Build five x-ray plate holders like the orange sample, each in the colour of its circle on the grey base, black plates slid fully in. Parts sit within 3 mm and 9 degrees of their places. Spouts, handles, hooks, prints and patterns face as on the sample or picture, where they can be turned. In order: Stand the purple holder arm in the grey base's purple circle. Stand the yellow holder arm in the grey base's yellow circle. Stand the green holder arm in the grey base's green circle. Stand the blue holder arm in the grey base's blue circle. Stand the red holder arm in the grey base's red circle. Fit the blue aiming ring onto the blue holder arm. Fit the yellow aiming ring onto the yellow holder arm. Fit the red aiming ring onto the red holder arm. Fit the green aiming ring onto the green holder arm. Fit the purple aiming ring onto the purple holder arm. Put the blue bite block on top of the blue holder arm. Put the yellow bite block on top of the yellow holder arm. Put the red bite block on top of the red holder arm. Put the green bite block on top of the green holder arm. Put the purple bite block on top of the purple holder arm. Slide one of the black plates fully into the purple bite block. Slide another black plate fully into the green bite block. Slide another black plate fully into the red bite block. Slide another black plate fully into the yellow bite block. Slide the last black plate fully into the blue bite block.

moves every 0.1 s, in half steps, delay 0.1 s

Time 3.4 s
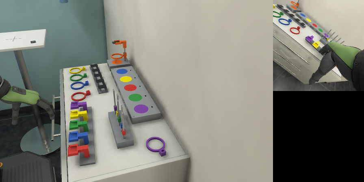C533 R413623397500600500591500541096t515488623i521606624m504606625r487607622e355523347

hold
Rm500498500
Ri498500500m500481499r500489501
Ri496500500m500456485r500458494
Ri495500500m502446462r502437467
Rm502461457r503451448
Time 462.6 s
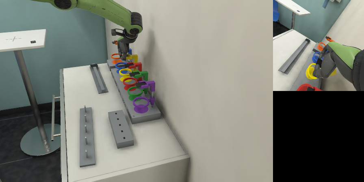C533 R484612494492600498471500596014t519525607i518566608m507544569r490541562e443530443

R514500502503500493500t498506497i501493497m500500498r500500498
R506500501500500497500
R496500498500502503500t498508497i501491497m500500498
R493502497498502504500
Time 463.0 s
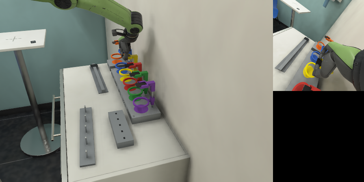C533 R486612494496600499471500596014t519525607i518566608m507544568r490541560e443530443

R493504497500500503500t499507498i501493497m500500499r500501499
Rt500502499i501497499r500500499
Rt500499500i500501500m500500501r500500501
Rt501497500i500502500
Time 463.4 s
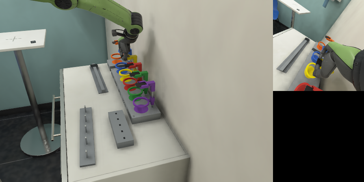C533 R485612494494600498471500596014t518525607i517566609m507544567r490542559e443530442

Rt500496500i499504500r500500501
Ri500506499m500500502r500499501
Rm500500501
Rt499499500m500500501r500500501
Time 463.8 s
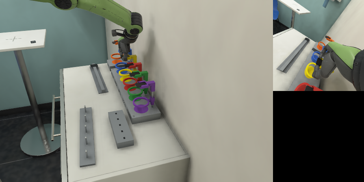C533 R485612494494600498471500596020t519522607i517570608m507544568r490541560e443530442

Rt499500499m500500503r500500503
Rt499500499i499500500m500500504r500500504
Rm500500504
Rt499500500r500500502
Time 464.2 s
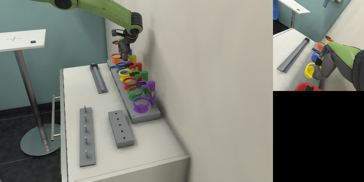C533 R485612494494600498471500596022t518521607i517573608m507543571r490541564e443530442

hold
hold
Rm500500501
hold
R497498500
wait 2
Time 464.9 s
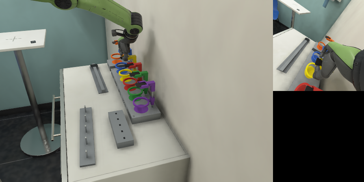C533 R485612494494600498471500596022t517521606i517573608m507543574r490541565e443530442

hold
hold
R497502500500502503500
R494504499498504504500t500504500i500496500
R493504500498504504500t501505500i501495500
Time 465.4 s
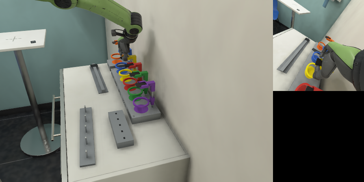C533 R484612494493600498472500596022t517521606i517573608m507543574r490541565e443529442

R496502501i501495500
Ri500495500
Rt500501500i500495500
Rt499499499i500498499
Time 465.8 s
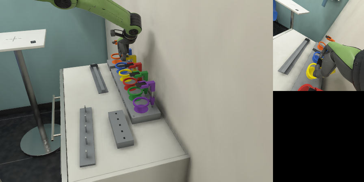C533 R483613494491600497474500596015t517526607i517567608m507543574r490541565e443529442

Rt500504498i501495498m500500498r500500499
R503498500500496497500t500509497i501492496m500500497r500500497
R507496500502494496500t501510497i502491496m500500497
R507496500501494494500t500512496i502488495m500500497r500500497
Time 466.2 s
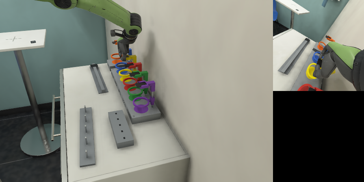C533 R484613494493600498472500596015t518525607i517566608m507544572r490541563e443530442

R508496501501496494500m500500497r500500497
R507496500t500512495m500500497
R506496501502500496500m500500497r500500497
R503498500502500499500
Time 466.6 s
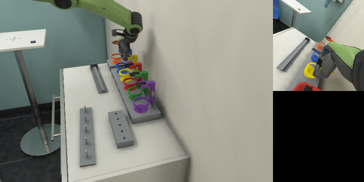C533 R485612494495600498469500595014t518525607i517566608m507544569r490541560e443530443

R499500498500500503500m500500497r500501497
R496502498
R496502498t500509497i502491496
R496502498498502501500t500503499i501497499m500500501r500499501
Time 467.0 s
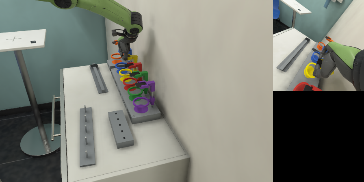C533 R485612494495600499469500595014t518526607i517566608m507544565r490542557e443529442

Rt500499500i500501500m500500502
R498500501t500497500i499502500
Rt500496501i499504500
Rt499496500i499506500m500500502r500500502
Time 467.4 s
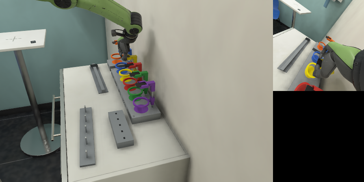C533 R485612493494600498470500595016t518524607i517567608m507544567r490541558e443529442

Rt499498499m500500504r500500505
Ri500502499m500500505r500499506
Rm500500505r500500505
Rr500500503
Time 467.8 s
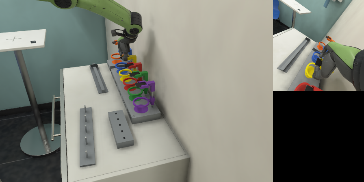C533 R485612494494600498470500595022t517521607i517573608m507543572r490540563e443529442

hold
Rt499500500r500500501
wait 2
R492490499498494504500
R481484501494490509500
